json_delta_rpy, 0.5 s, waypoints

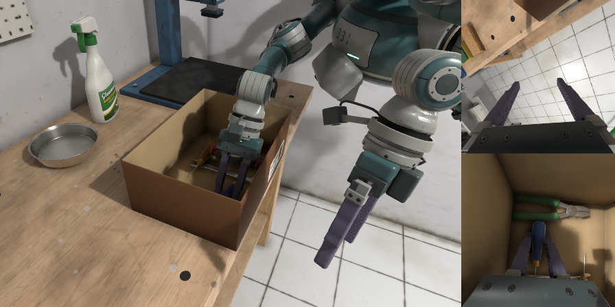R 461 122 900, 33 28 -90, 70 -71 3, 27. L 396 359 1023, 31 13 -94, -86 -38 -34, 80. Camera 638 529 1368, -32 -72 -62, -93 37 5

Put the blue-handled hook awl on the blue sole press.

{"right": {"position": {"x": -0.7, "y": -3.5, "z": 39.4}, "grip": 0.00}, "left": {"position": {"x": 0.0, "y": 0.0, "z": -0.1}}}
